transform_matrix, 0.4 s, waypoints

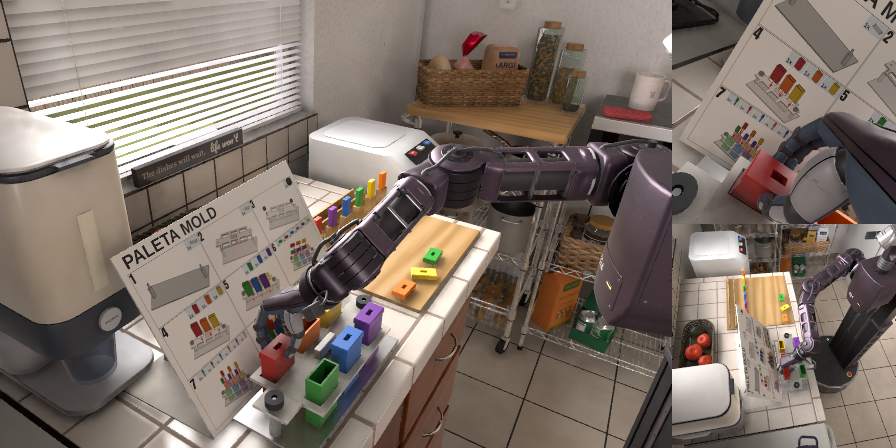R 580 174 105, 6 14 -99, 96 -27 2, 27, tips 13 19 104, 20 59 105, 6 59 105, -8 35 48, -18 34 43. Base. Camera 353 724 643, 22 -85 -48, -96 -27 3
matrix: 0.269 0.962 0.055 0.580 0.952 -0.274 0.138 0.174 0.148 0.016 -0.989 0.105; gripper: 0.027; thumb: 0.013 0.019 0.104; index: 0.020 0.059 0.105; middle: 0.006 0.059 0.105; ring: -0.008 0.035 0.048; little: -0.018 0.034 0.043
base: 0.000 0.000 0.000

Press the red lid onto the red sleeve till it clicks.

matrix: 0.269 0.962 0.052 0.580 0.952 -0.274 0.137 0.175 0.146 0.013 -0.989 0.102; gripper: 0.043; thumb: 0.013 0.012 0.104; index: 0.020 0.067 0.105; middle: 0.006 0.067 0.105; ring: -0.008 0.034 0.052; little: -0.018 0.033 0.047
